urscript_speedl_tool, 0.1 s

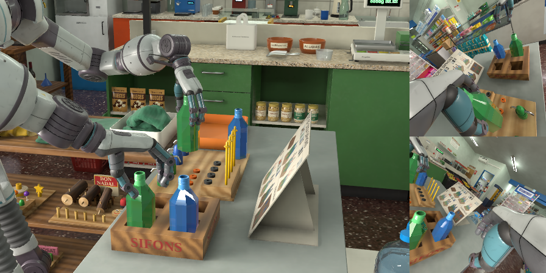R -128 488 1119, 29 95 12, 87 -32 37, 49, tips 22 23 153, 30 93 154, 6 93 154. L -52 510 1731, 0 100 1, -56 0 83, 66, tips 22 -14 153, 34 -100 155, 10 -100 154. Camera 743, 0 32 95, 100 -1 0

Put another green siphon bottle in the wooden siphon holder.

speedl(in_tool([0.000, 0.000, 0.000, 0.00, 0.00, 0.00]), a=5) # right
rq_move(149) # right
set_thumb([0.000, 0.000, 0.000]) # right
set_index([0.000, 0.000, 0.000]) # right
set_middle([0.000, 0.000, 0.000]) # right
speedl(in_tool([0.189, -0.148, -0.015, 0.00, 0.00, 0.00]), a=5) # left
rq_move(145) # left
set_thumb([0.000, 0.000, 0.000]) # left
set_index([0.000, 0.000, 0.000]) # left
set_middle([0.000, 0.000, 0.000]) # left
